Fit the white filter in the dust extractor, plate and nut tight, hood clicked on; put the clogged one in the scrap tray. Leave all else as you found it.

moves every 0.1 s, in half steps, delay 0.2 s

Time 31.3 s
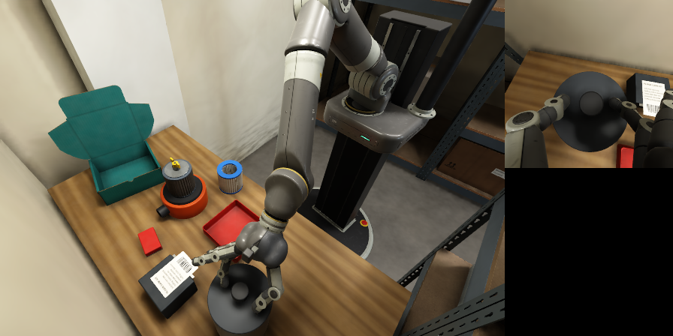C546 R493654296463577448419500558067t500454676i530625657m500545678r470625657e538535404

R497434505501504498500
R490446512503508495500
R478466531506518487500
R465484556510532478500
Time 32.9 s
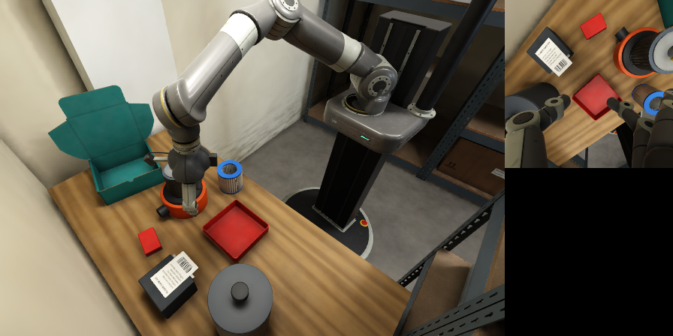C546 R457638359498600499502501600065t500455676i530625657m500543678r470625657e514552439

R439502603503504499500
R442500603503502499500
R447500594e490530553
R454500580e490534548
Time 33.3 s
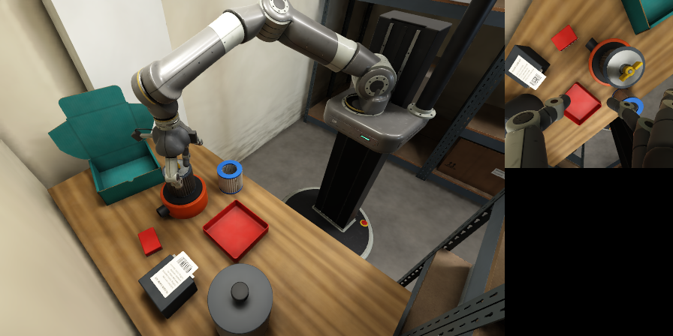C546 R444638382500600500506500600065t500455676i530625657m500543678r470625657e513555450

R465502563
R477500540
R488498523
R494498510
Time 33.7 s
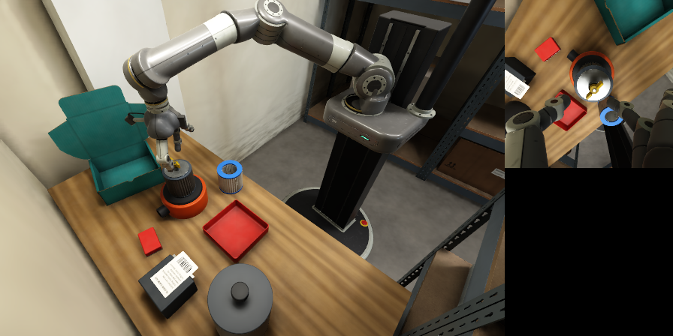C546 R436638396501600500506500600065t500455676i530625657m500543678r470625657e511560458

R498500503
hold
hold
hold
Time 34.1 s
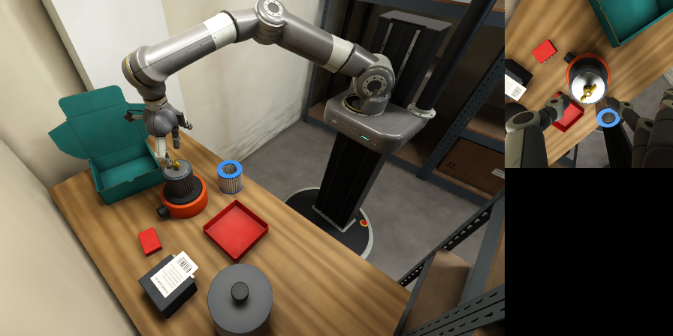C546 R435638397500600501506499600065t500455676i530625657m500543678r470625657e511560458

R501510498t500504500m500496500
R501520498499500502500t500512500m500488500
R501524498t500512500m500488500
R500522500t500512500m500488500
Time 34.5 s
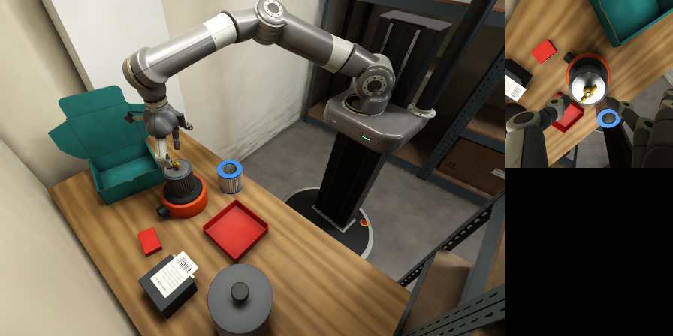C546 R435640397500600501506499600058t500458676i530625657m500539678r470625657e511561459

R500520500t500508500
R500520500t500510497i500498501m500485496r500498501
R500518500t500503500i500500499m500497500r500500499
R500516500500496500500t500507498i500499500m500490497r500499500
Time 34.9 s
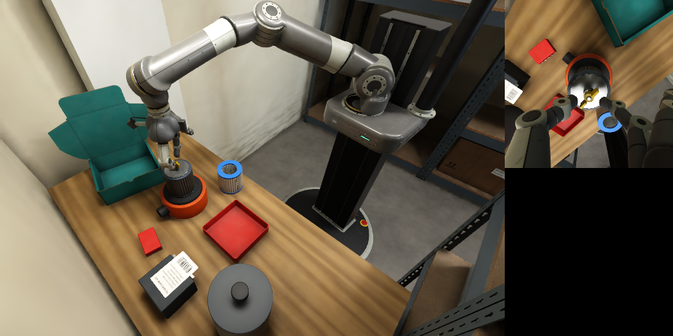C546 R435645397500600500506500600028t500472675i530623658m500523676r470623658e510563459

R500510500500468500500t500520493i500495504m500474489r500495504
R500502500500440500500t500502500i500501500m500497500r500501500
R501498498498442499500t500510497i500498502m500483494r500498502
R501500498500454500500t500495503i500503497m500508504r500503497e496524514
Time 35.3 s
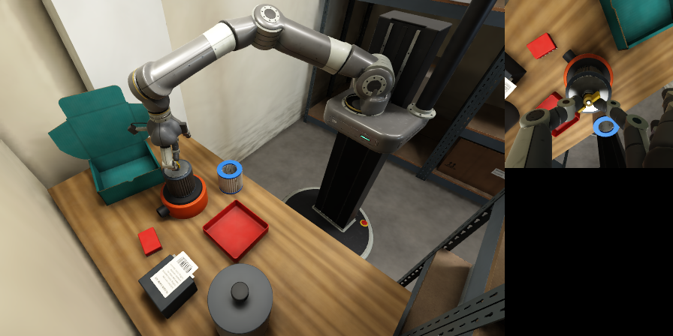C546 R435647397500600500483500599016t500478674i530621659m500517675r470621659e510566460

R503500499499454502500i500502498m500509503
R503500499500446500500t500494503m500510504
R502502501500436500500m500507502
R502502501500428500500t500497501
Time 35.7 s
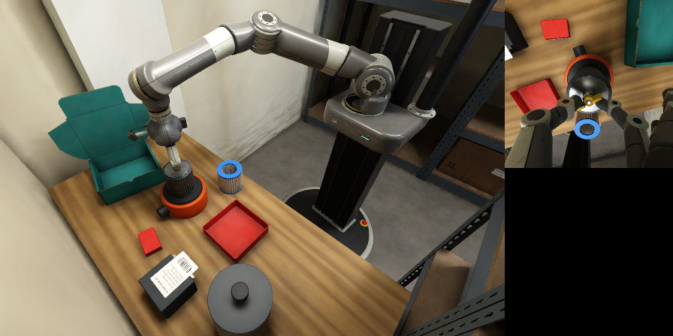C546 R435647397500600500443500582029t500474676i530625657m500526679r470624657e508570462

R502502501500422500500m500502500
R500502500500418500500m500499499
R500500500500418500500m500496499e493536507
R500500500500418500500t500501500m500496499
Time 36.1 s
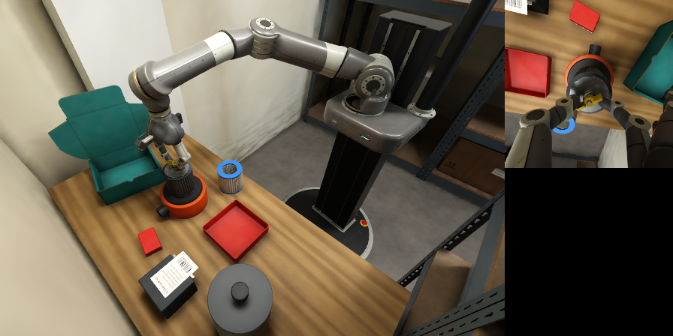C546 R435647397500600500410500543033t500472677i530625657m500528679r470624657e507576464

R502500501500418500500t500501499m500495498
R502500501502424501500t500502499
R500500500502454501500m500496499
Rt500502499m500496499
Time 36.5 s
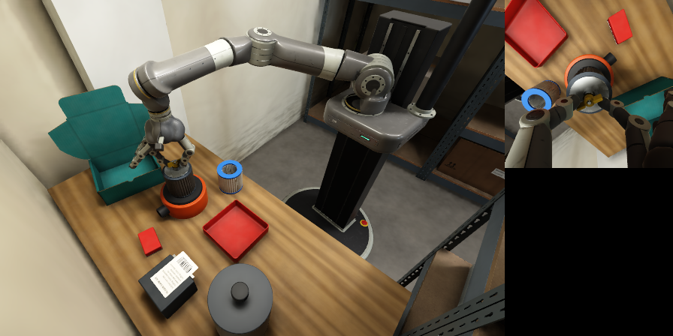C546 R435647397500600500401500484030t500472677i530625657m500525678r470624657e506582466

hold
R500500500500500500500t500502499
hold
hold
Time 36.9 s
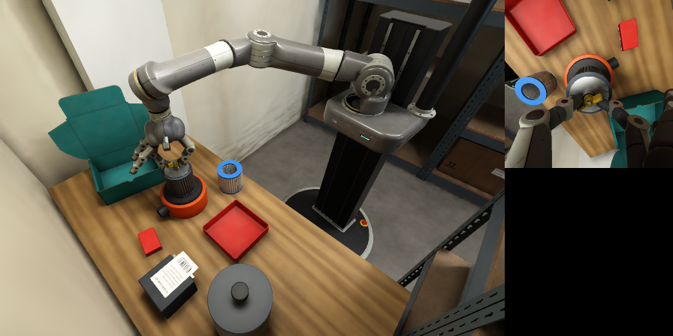C546 R435647397499600500403500477027t500473676i530625657m500523678r470624657e506583465

Rt500497500m500503500
Rt500487500m500513500
Rt500479499m500521500
Rt500484500m500516500
Rt500492500m500508500
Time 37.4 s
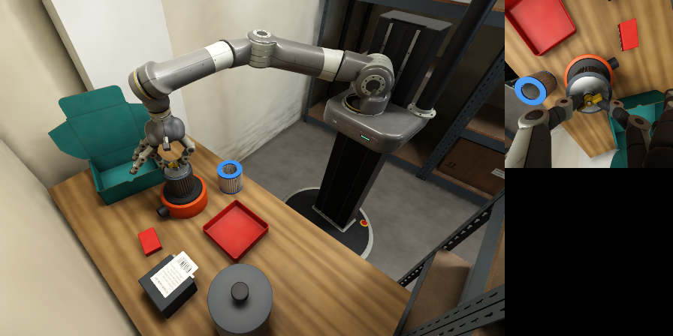C546 R435647397499600500403500477040t500467676i530625657m500530678r470624657e506583465

hold
R498498499
R486498496
R473498497
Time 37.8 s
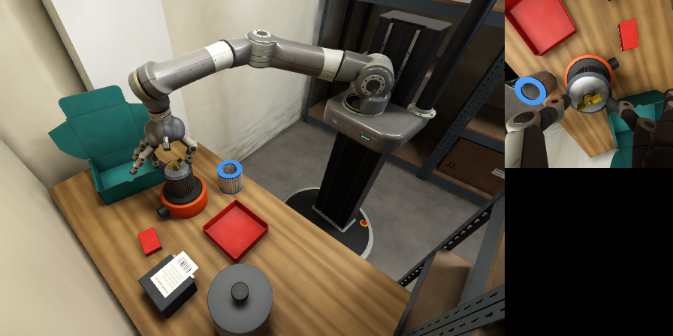C546 R435647397500600500403500477063t500456676i530625657m500542678r470624657e506583465

R467498510e494514480
R464498527
R457500523
R451500507t500502500
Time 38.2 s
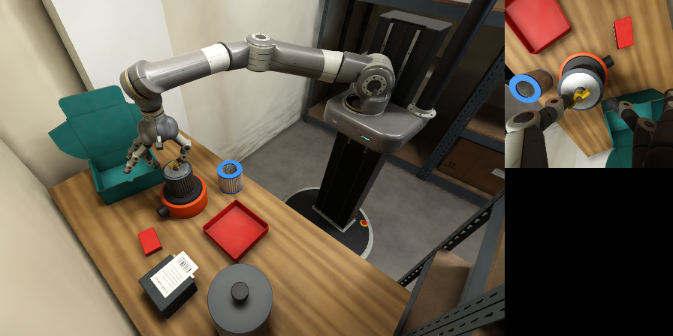C546 R428647399500600500403500477064t500455676i530625657m500542678r470624657e505585461

R454500483
R467500467t500503500
R487500454t500504499
R506498449
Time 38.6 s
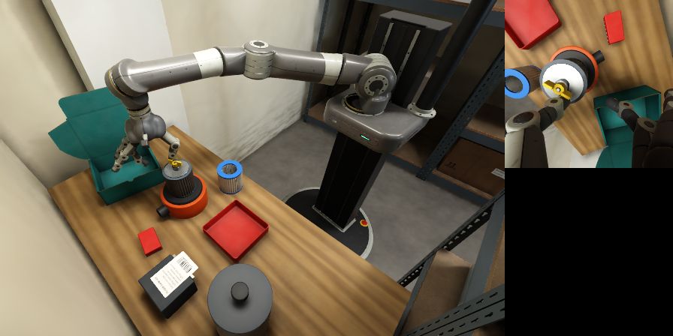C546 R419647397500600500403500477064t500454676i530625657m500542678r470624657e503586447

R526498455
R543500470t500501500
R548500495t500499501
R547498516t500498501
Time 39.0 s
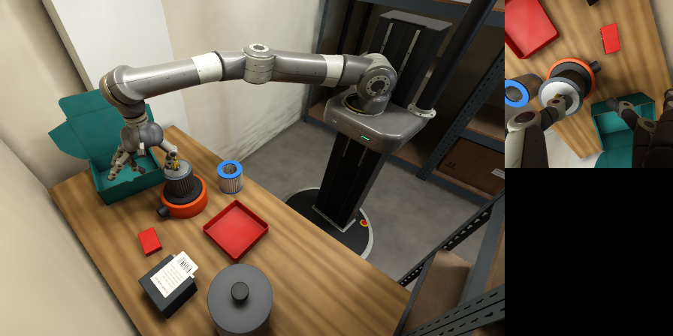C546 R423646388500600501403500477059t500460675i530625657m500542678r470624657e504585446

R535498534t500497501
R518500547t500496501
R493500548e502510530
R475500543t500496500
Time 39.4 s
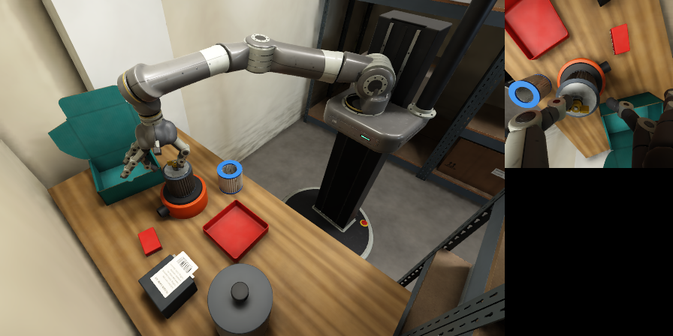C546 R431646394499600500403499477060t500459676i530625657m500542678r470624657e505583460

R459502526
R452498508
R456498484500500500500
R465500466t500502500
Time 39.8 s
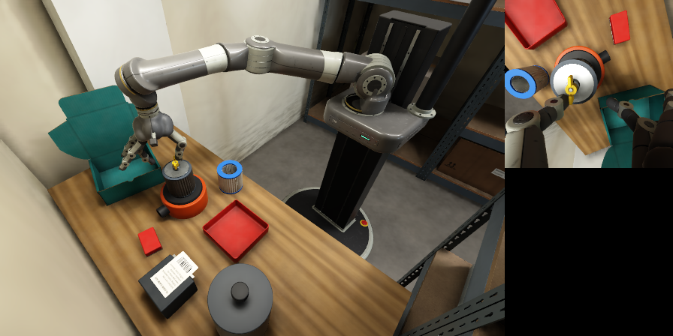C546 R423646400500600500403500477066t500453676i530625657m500542678r470624657e504586456

R484500454t500503500
R504500448t500504500
R527500451t500503500
R540500466
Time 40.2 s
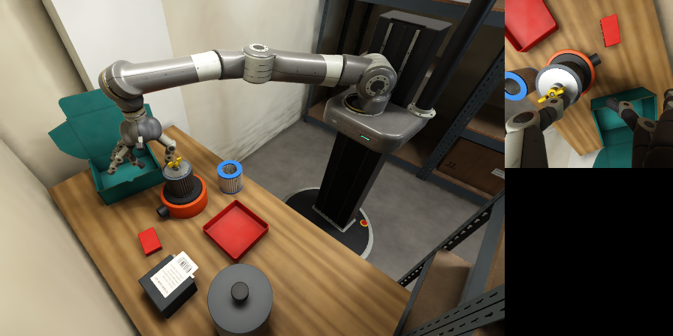C546 R419646393500600500403500477063t500456676i530625657m500542678r470624657e504586442

R548500492
R548500514
R536498533t500498500
R519498545t500497500e507502556
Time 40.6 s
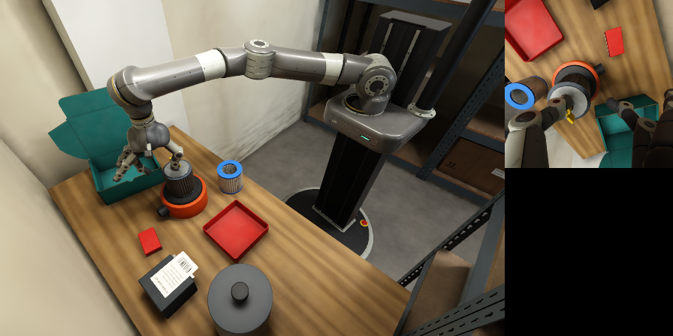C546 R428646389499600500403499477060t500459676i530625657m500542678r470624657e504584453

R496500547e505510537
R477502544t500497500
R460500529t500498500
R454498509
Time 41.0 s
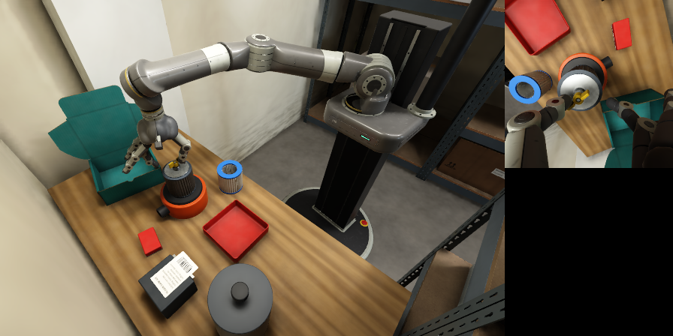C546 R428646399499600500403499477063t500456676i530625657m500542678r470624657e505585461

R455498485
R464500467t500502500
R484500454t500503500
R503500450t500504500
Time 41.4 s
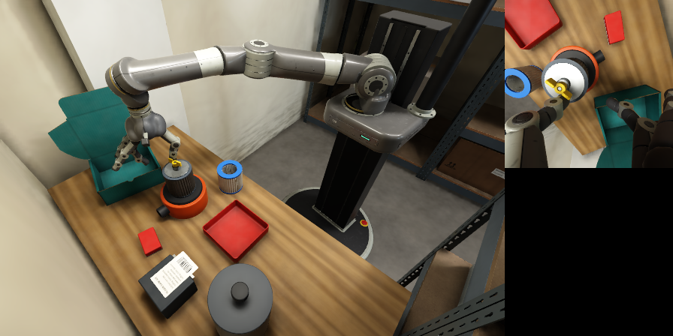C546 R419646398501600500403500477066t500453676i530625657m500542678r470624657e504586447

R525500450
R539500465
R547498490
R547498511t500498500
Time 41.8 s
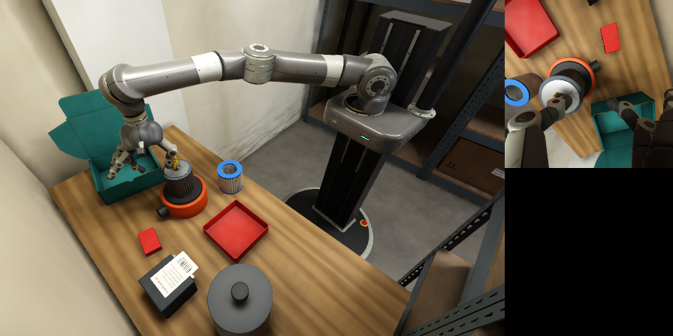C546 R423646389500600500403500477060t500459676i530625657m500542678r470624657e504585445

R537500531
R521500544t500497500e507504559
R499500549t500497500
R478500545t500497500
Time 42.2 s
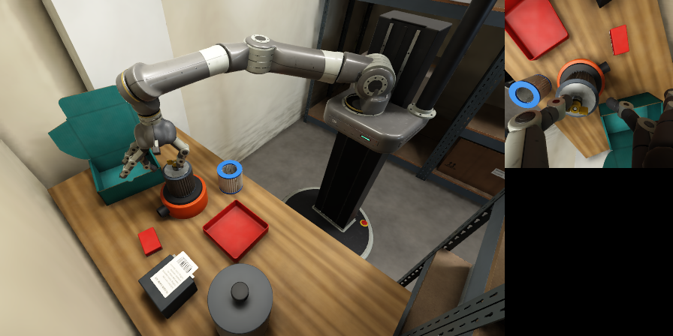C546 R430645394499600500403499477061t500458676i530625657m500542678r470624657e505584459

R460500529
R453500510
R455500488
R464498470t500502500
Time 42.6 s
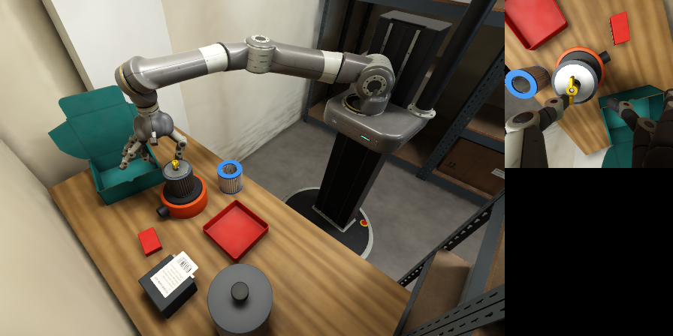C546 R423646400500600500403500477065t500453676i530625657m500542678r470624657e504585456

R481498455t500503500
R500500448t500504500
R522500447
R538500463
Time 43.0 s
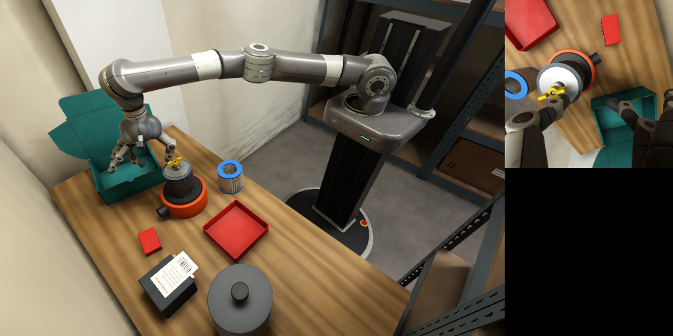C546 R419645393501600500403500477063t500456676i530625657m500542678r470624657e504586442

R546498491
R547498511
R538500519t500498500e505500560
R524500518
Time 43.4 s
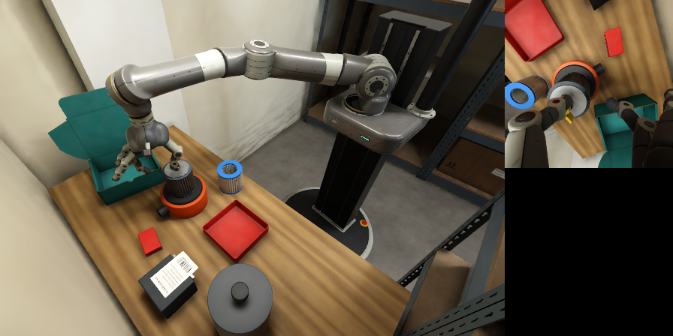C546 R429645390499600500403499477061t500458676i530625657m500542678r470624657e504584452

R518502509
R521498501
R523498517
R519498538
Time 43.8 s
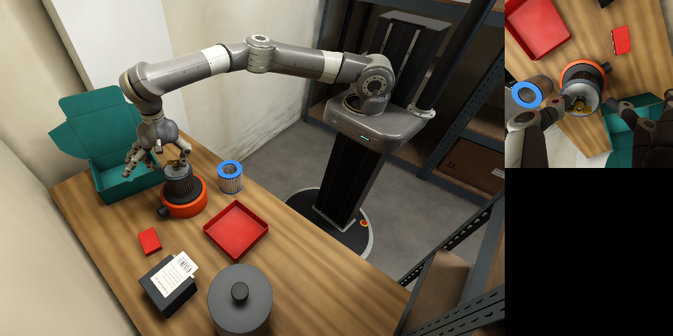C546 R433645392499600500403499477062t500457676i530625657m500542678r470624657e505584459

R508498531
R502498511
hold
hold
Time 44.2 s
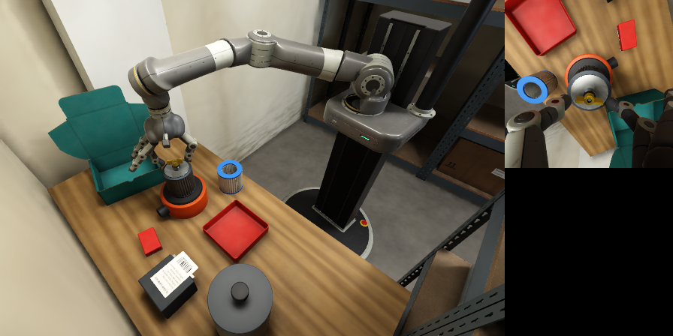C546 R435645397499600500403499477062t500457676i530625657m500542678r470624657e506583466

hold
hold
hold
Rt500505500m500495500
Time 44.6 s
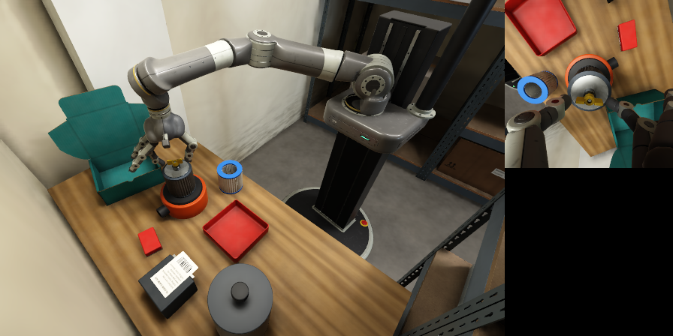C546 R435645397500600500403500477062t500457676i530625657m500542678r470624657e506583465

hold
Rt500505500m500495500
Rt500505500m500495500
Rt500505500m500495500
Rt500505500m500495500
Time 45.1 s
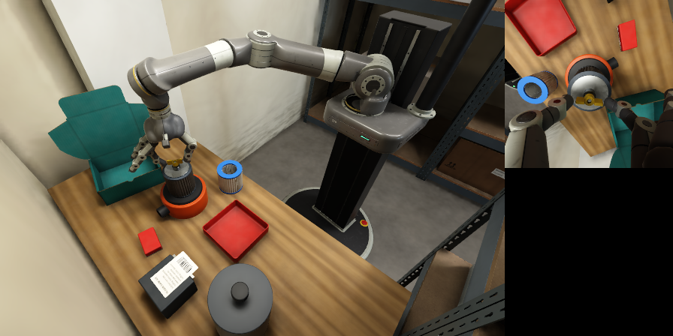C546 R435645397500600500403500477053t500461676i530625657m500537678r470624657e506583465

Rt500505500m500501500
Rt500502499m500497499r500500501
Rt500505499i500495504m500490498r500498502
Rt500508498i500493506m500483496r500493506
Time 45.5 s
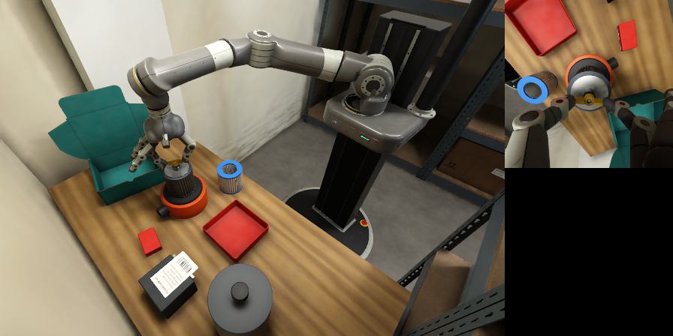C546 R435645397500600500403500477048t500465676i530625657m500536678r470624657e506583465

R500500500500484500500t500509498i500493506r500493506
R500500500500454500500t500510498i500492506m500484496r500492506
R500498500500434500500i500492506r500492506e496530500
R500498500500428500500i500492506r500492506
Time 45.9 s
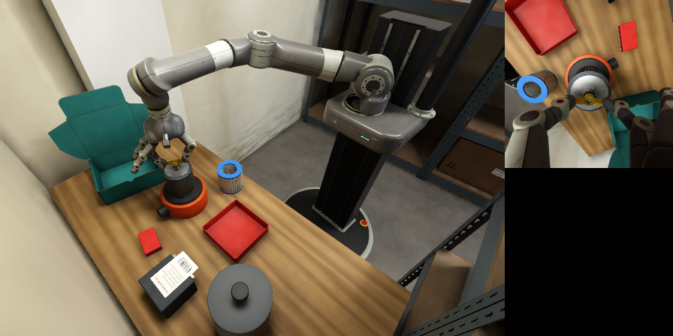C546 R435645397500600500408500462045t500465676i530617663m500534678r470618663e506584465

R500492500500444500500i500492505r500492505
R501480498500474500500i500492505r500492505
R501466498i500492505r500492505
R500460500i500492505r500492505
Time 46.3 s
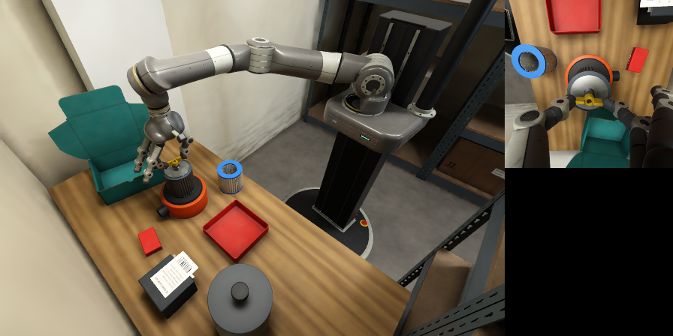C546 R435643397500600499429499430045t500466676i530608669m500534678r470609669e506588465

R501460503502504501500i500492504r500492504
R501464503500508500500
R499472509500520500500r500495502e501482498
R495488518501540498500i500497501r500496502
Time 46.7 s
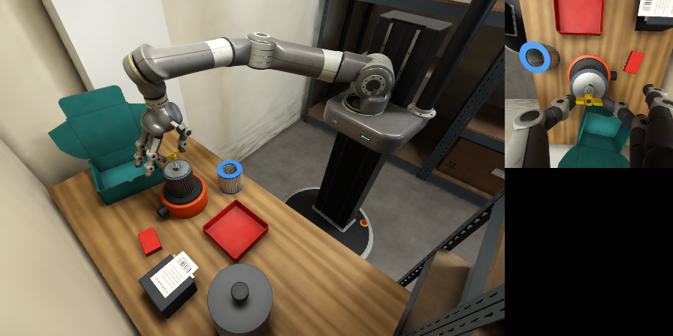C546 R435635397499600500428499430045t500466676i530598675m500534678r470599674e506582464

R493498526500556500500
R494500532500566500500
R495500535500572500500
R493498533498574499500e510476518
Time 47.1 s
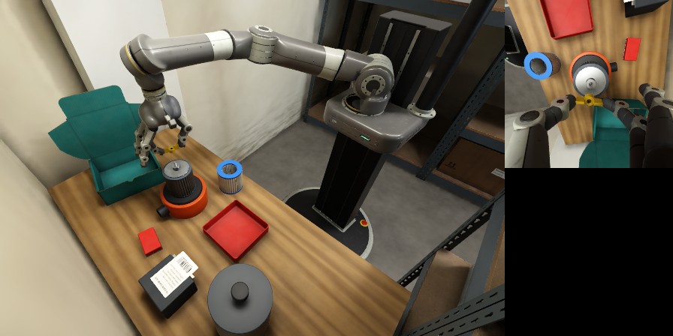C546 R434633403500600500407500464045t500466676i530595676m500534678r470595676e508577467

R493500533500574500500e512480519
R494502536500574500500
R494508536500572500500
R490518541500572500500
